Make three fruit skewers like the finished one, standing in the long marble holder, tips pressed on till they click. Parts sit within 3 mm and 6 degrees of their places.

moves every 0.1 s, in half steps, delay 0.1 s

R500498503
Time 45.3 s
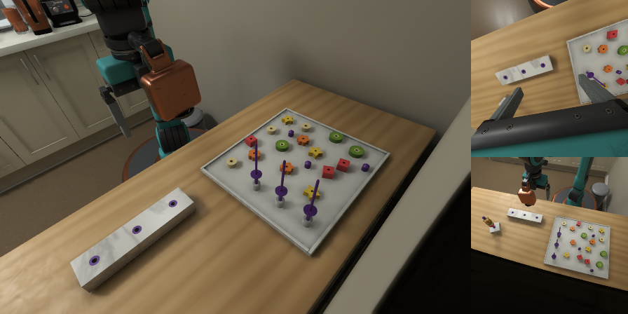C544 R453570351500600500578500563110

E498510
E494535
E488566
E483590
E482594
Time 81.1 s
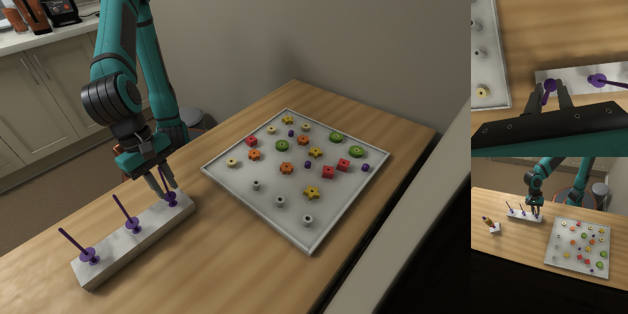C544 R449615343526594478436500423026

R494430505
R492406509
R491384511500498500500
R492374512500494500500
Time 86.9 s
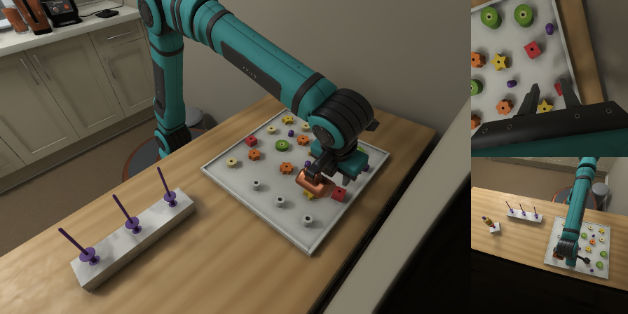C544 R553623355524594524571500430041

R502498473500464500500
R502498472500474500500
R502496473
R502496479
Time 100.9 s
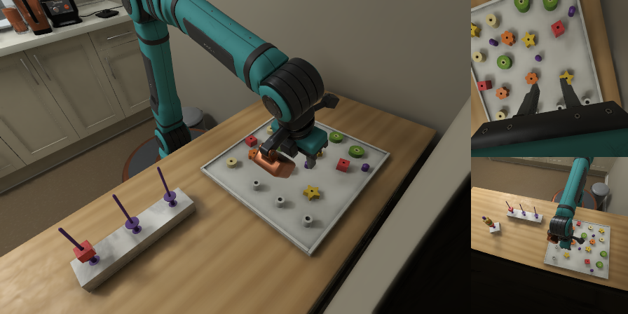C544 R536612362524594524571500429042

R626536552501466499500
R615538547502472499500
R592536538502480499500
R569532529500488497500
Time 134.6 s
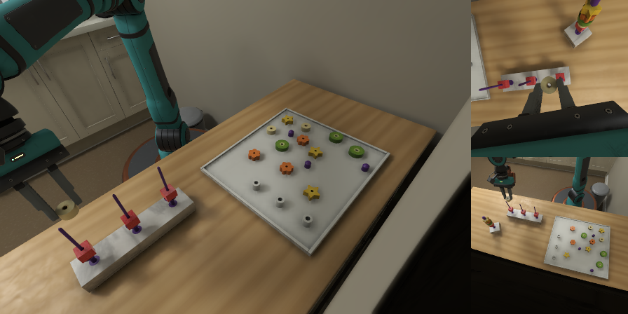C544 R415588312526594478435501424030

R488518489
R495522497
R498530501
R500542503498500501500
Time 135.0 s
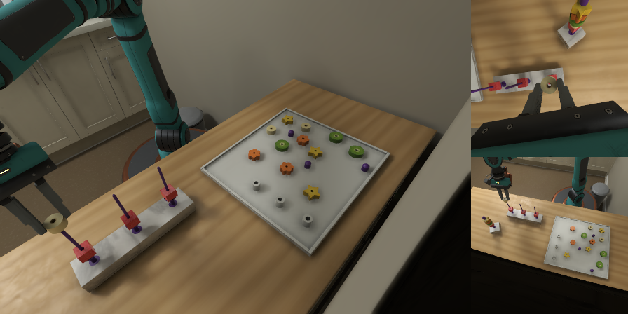C544 R412592309526594478435501424030

R500560503
R500576503
R500578503
R500570503
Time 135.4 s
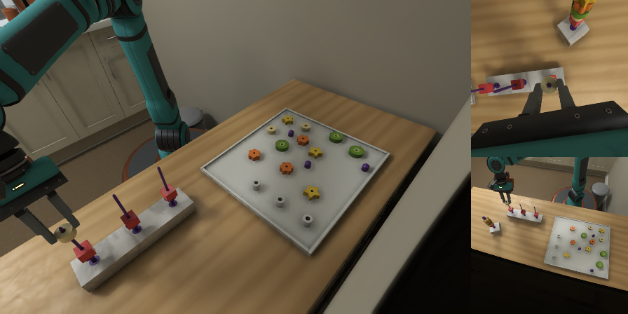C544 R412602309526594478435500424030

R500550503
R500530503
R500514503
hold
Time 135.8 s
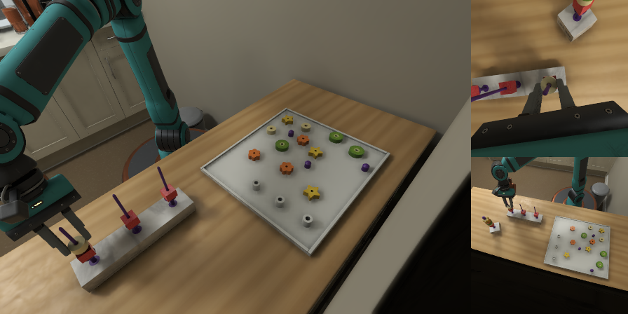C544 R412611309526594478435500424030

hold
hold
R500498503500500500513
hold
hold
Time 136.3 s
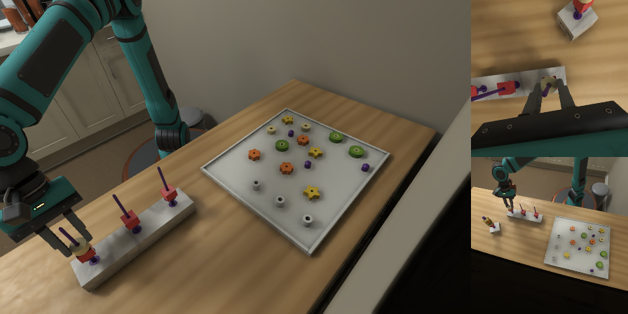C544 R412611309526594478435500424042

hold
hold
hold
R501480504
R500462506
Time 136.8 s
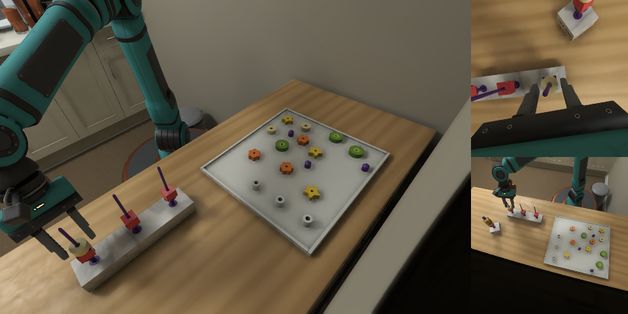C544 R412612309526594478435500424043

R499434508
R499412511
R507390520500498500500
R518376532500494500500
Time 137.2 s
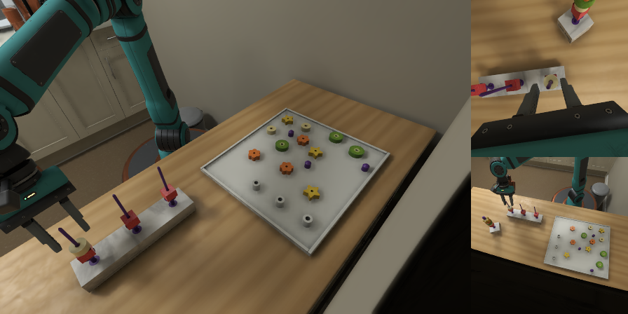C544 R412601310526594478435500424043

R534380552499492498500
R554396570499490498503
R573428588500488500500
R586460597500488500500
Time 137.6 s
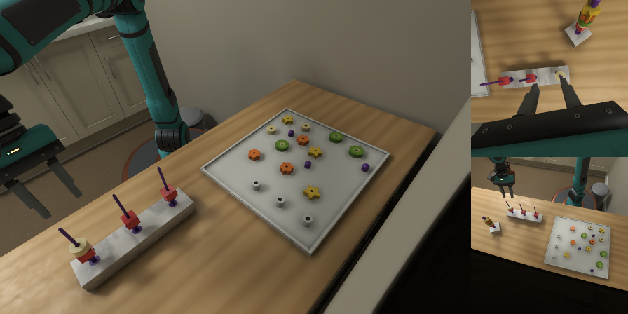C544 R418582318527594478438500422046

R594492602500486500500
R597514602502486499500
R598528602502486499500
R598536600502486499500
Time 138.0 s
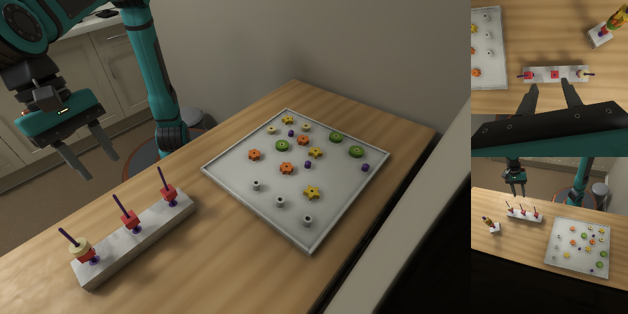C544 R434581335528594481444499417046

R598540601499486498500
R597540600499484498500
R596540601499484498500
R597542599502484499500
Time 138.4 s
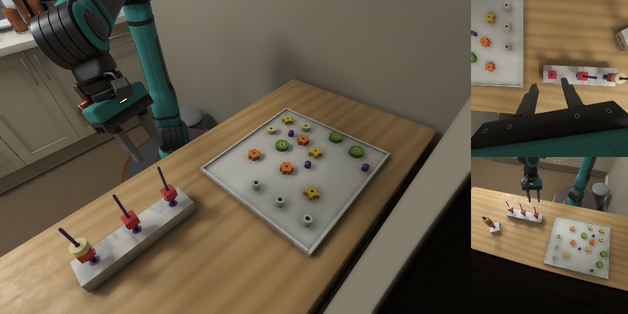C544 R450588351530594483451499413046

R596542600502484499500
R596542599502484499500
R596542600500484500500
R597542598500484500500
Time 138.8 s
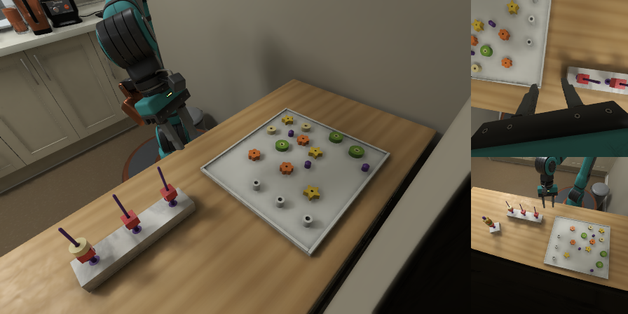C544 R466595367531594486459500409046

R595542598500484500500
R597542598501484497500
R596542598501484497500
R598542599501486497500
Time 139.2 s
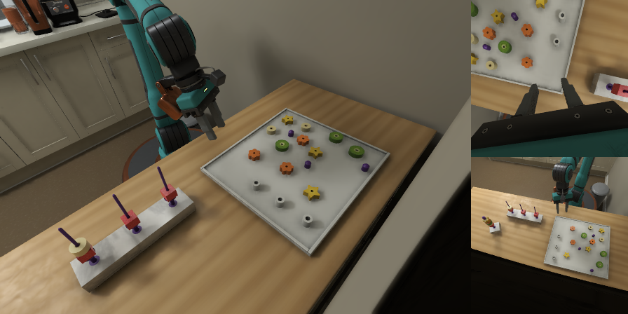C544 R482602383532594488467499406046

R597542598501486497500
R597542599502486499500
R596546599502488499500
R595546596500488500500
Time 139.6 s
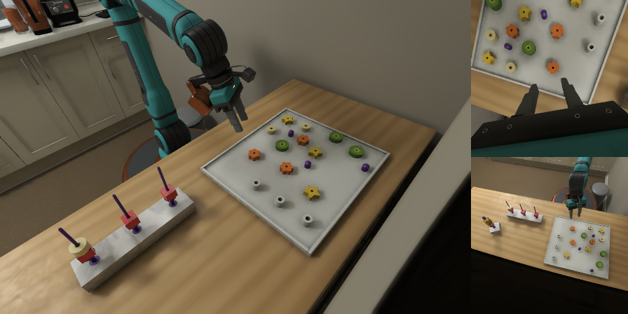C544 R498609399532594491474500403046

R589548591500490498500
R580546583501490498500
R565542567
R548538551
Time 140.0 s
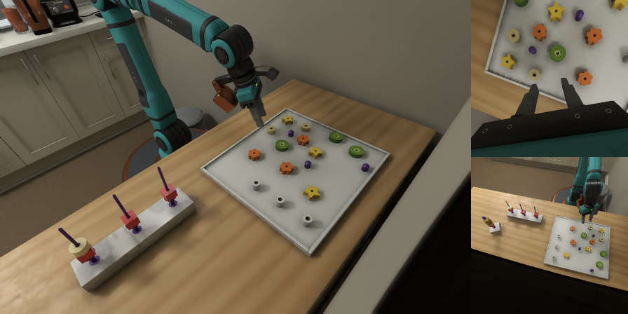C544 R512617413533594492480499402046

R531528530
R516520517
hold
R501504504
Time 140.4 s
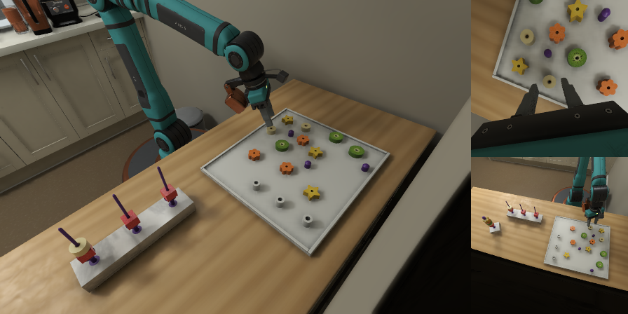C544 R518622419533594493481500402046

hold
hold
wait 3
R498498498
hold
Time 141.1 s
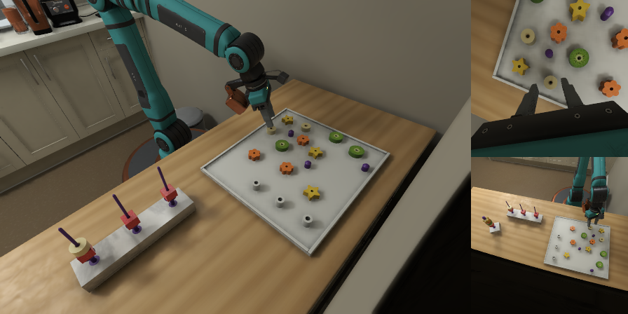C544 R518623419534594494481500402046

hold
hold
hold
R498514502
R498528502
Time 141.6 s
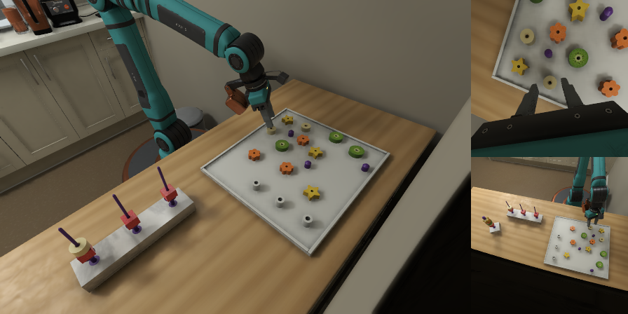C544 R518623418534594494481500402046

R500542502
R500544502
R500536502
R498526502
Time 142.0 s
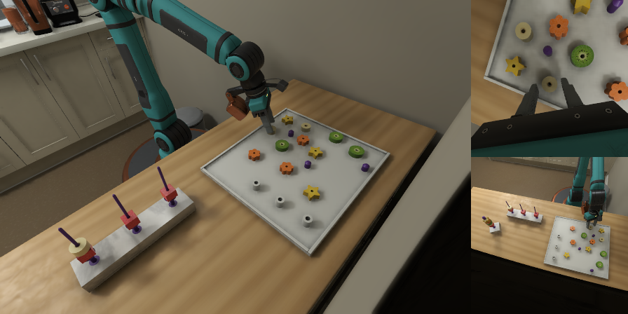C544 R518630419534594494481500402046

R498514500
hold
R498500500
hold
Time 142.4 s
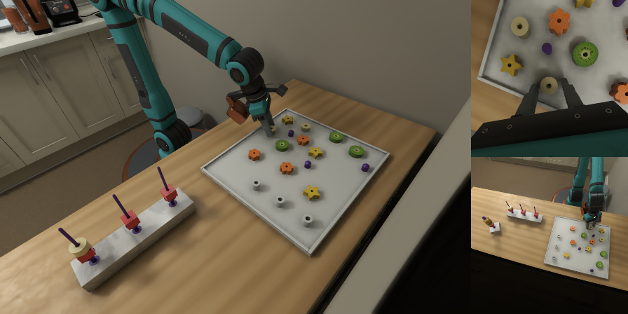C544 R518632419534594494481500402046

R498498502500498500497
hold
hold
R498498500500500500497
hold
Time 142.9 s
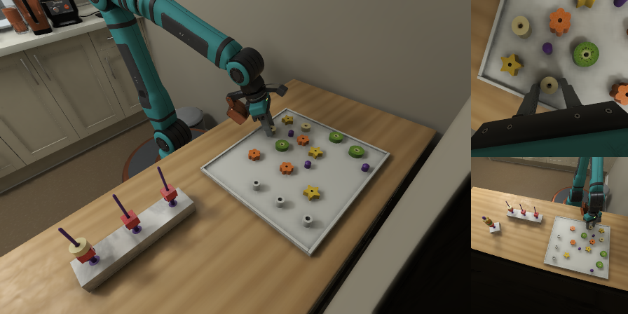C544 R518632419534594494481500402040

R498496500498500500497
hold
R500498502500500500497
hold
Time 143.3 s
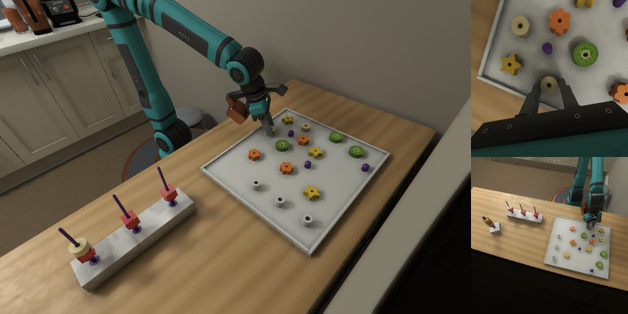C544 R518632419533594493481500402034

R500498500500500500497
R498498500
R498498500500500498497
hold
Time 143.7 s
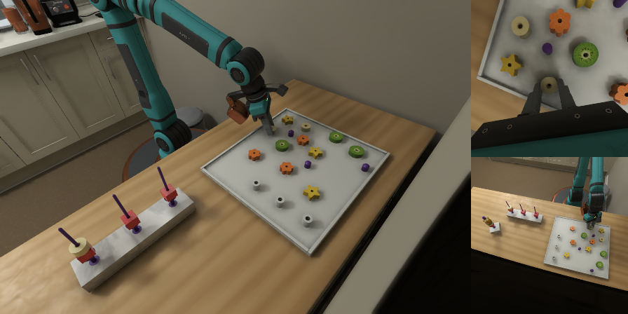C544 R518632419533594493481500402030

hold
hold
hold
R496482499
R493462495
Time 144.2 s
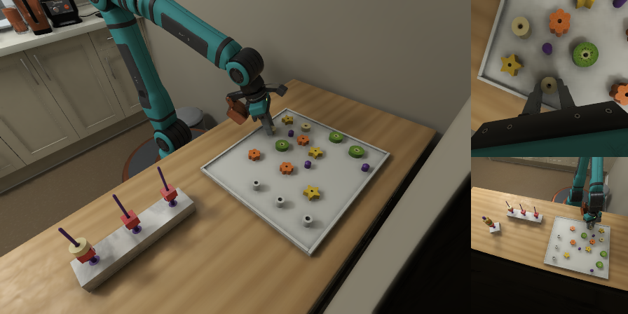C544 R518632419534594494481500402029

R481438483500504500500
R467422467500506500500
R447416447500510500500
R430416429500514500500
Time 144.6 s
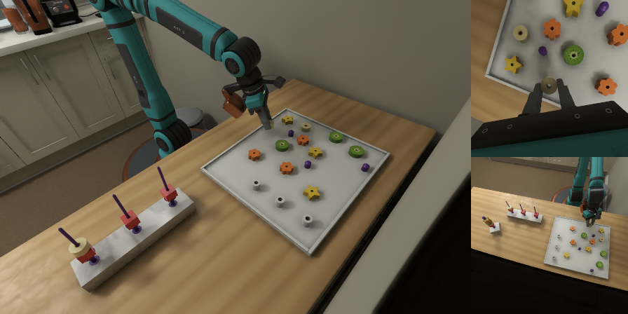C544 R513621414534594493479500402029

R416424416498516500500
R408432409498518500500
R404442403499518502500
R403448401501520502500
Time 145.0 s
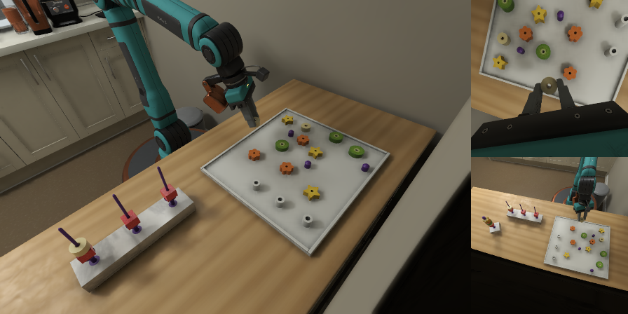C544 R499609399533594490470500405029

R401454399501522502500
R401456399498522501500
R399456399498522501500
R399456399498522501500
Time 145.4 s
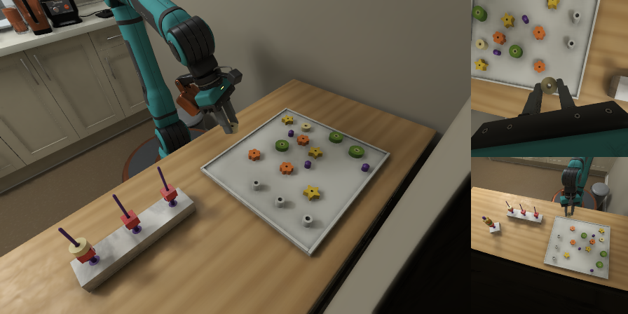C544 R483602383532594486459500409029

R399456399498522501500
R401456397498522501500
R401458398498522501500
R401458398499520503500
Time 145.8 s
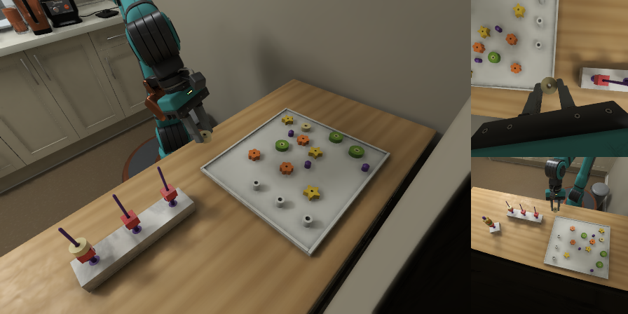C544 R467595366530594482448501415029

R400460397499518503500
R400462398499518503500
R403466401498516501500
R410472409498514501500
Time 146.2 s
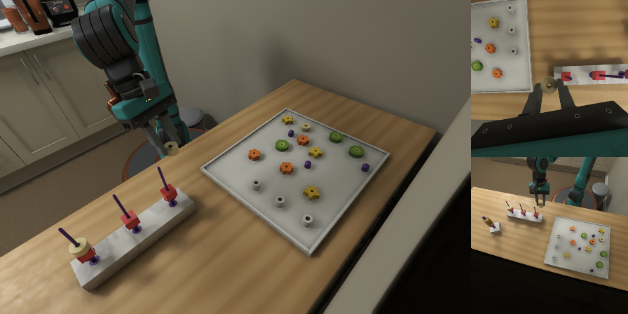C544 R451588349527594480440500420029

R425484424498510501500
R442494442
R463504463500504500500
R479508481
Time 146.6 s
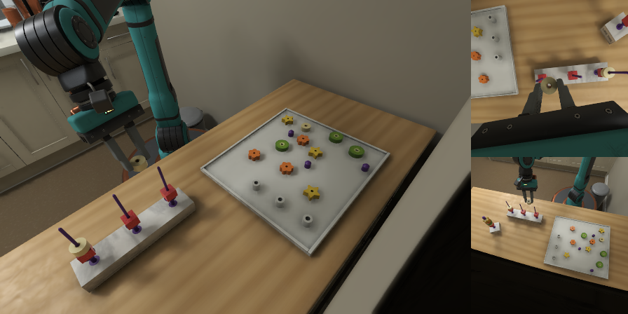C544 R441587338526594478437500423029

R491506492
hold
hold
hold
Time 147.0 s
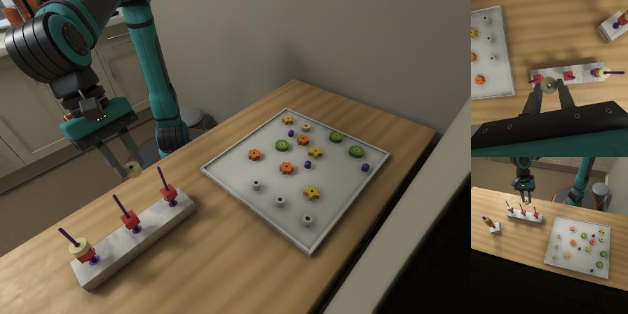C544 R439588337526594478436500423029

hold
hold
hold
R501496504
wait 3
R501498502
hold
hold
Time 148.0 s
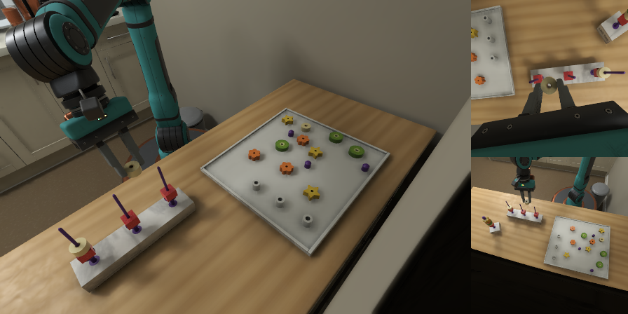C544 R439588337526594478436500423029

R492498494
R483498483
R470498468
R463498458
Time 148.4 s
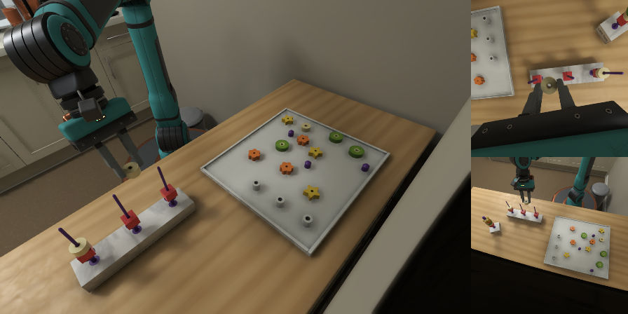C544 R438588335526594478436500423029

R461502457
R466506463
R477508475
R488514486
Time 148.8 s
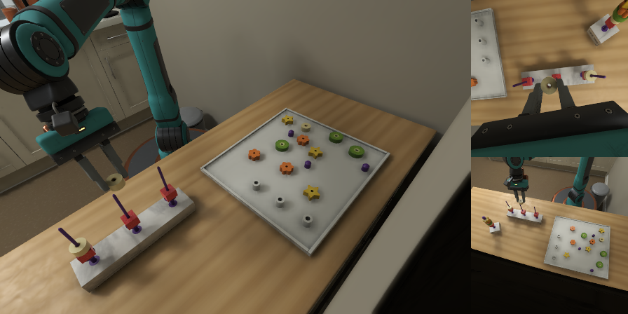C544 R432589328527594478436500423029

R493518495
R497522500
R498530501
R501540502
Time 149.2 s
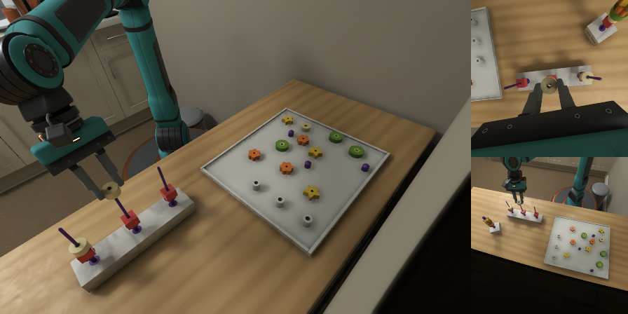C544 R430592326526594478436500423029

R501560502
R501576504
R500578503
R500570503
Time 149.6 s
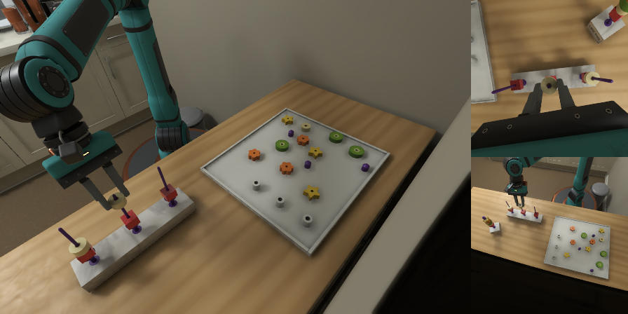C544 R430603326526594478436500423029

R500550503
R500532503
hold
R500504503
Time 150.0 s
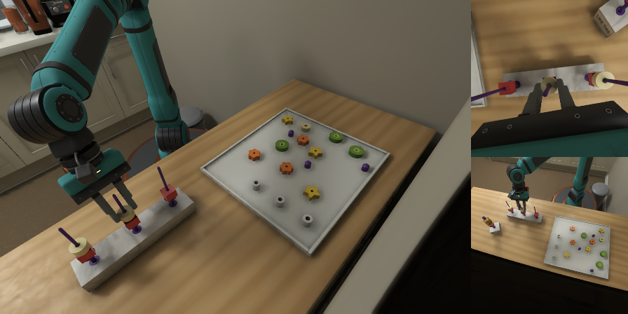C544 R430611326526594478436500423029

hold
hold
R500498503500500500514
hold
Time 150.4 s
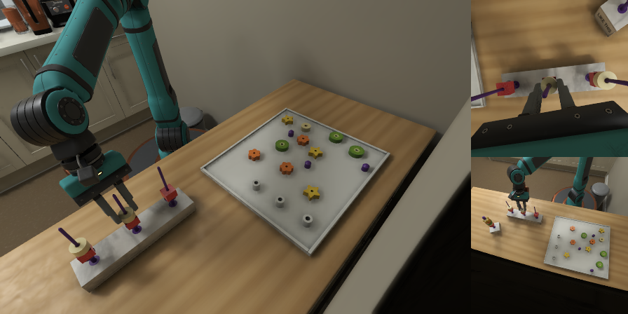C544 R430612326526594478436500423040

hold
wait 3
R498482504
R497462505
R496434508
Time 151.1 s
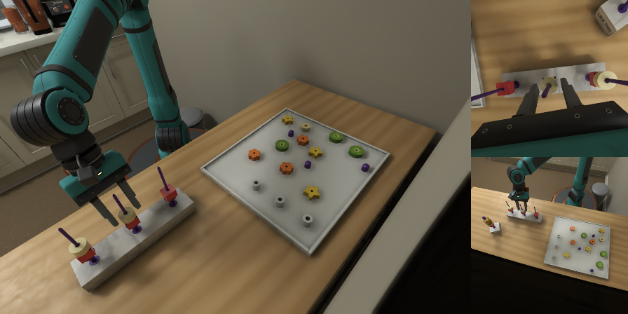C544 R430611326526594478436500423043

R496410511
R503392519500498500500
R513384528498494501500
R536400543498492501500
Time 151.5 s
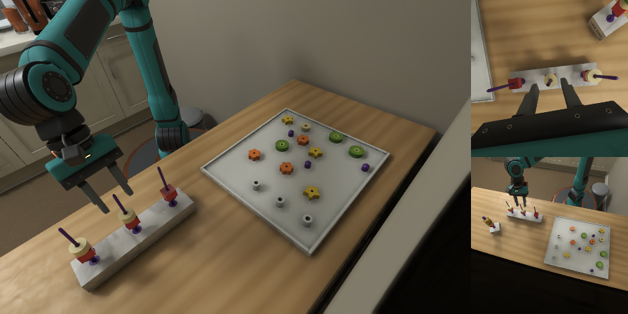C544 R430596328526594478436500423043

R558426558500492500500
R581462573500490500500
R598490583499488498500
R607512587499488498500
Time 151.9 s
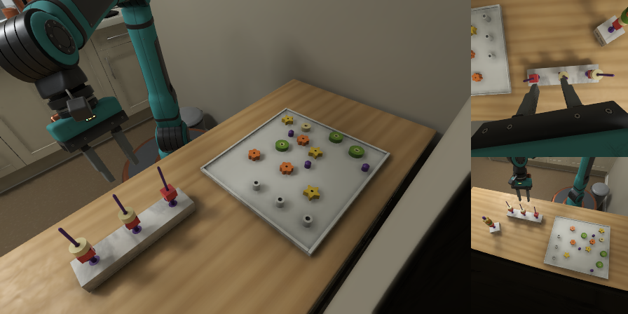C544 R440585337527594479440499420043

R612520589500488497500
R612524590502486499500
R613524590502486499500
R611526589500484500500
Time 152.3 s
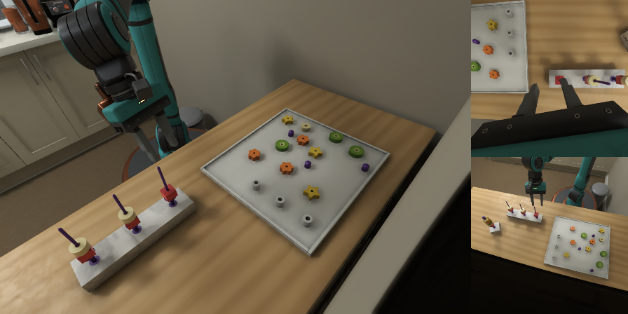C544 R458589352528594481446500416043

R610526589500484500500
R612526589502484499500
R612526588501484497500
R612526589501484497500
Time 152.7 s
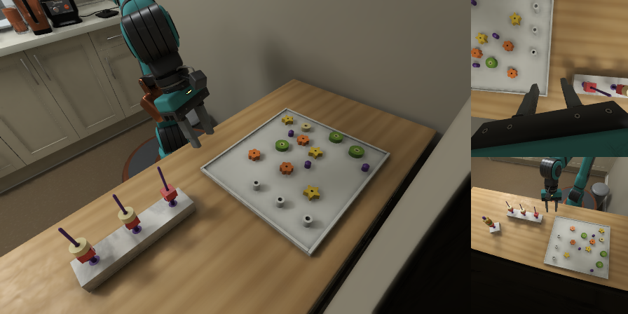C544 R477593366529594484453499412043

R611526589501484497500
R612524588501484497500
R612524590502484499500
R612526589500484500500
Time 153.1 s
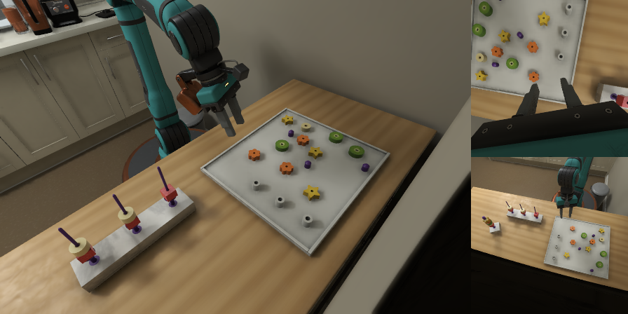C544 R495598380531594486461499408043

R612526590500484500500
R611526588501486497500
R613526589501486497500
R612530589501486497500
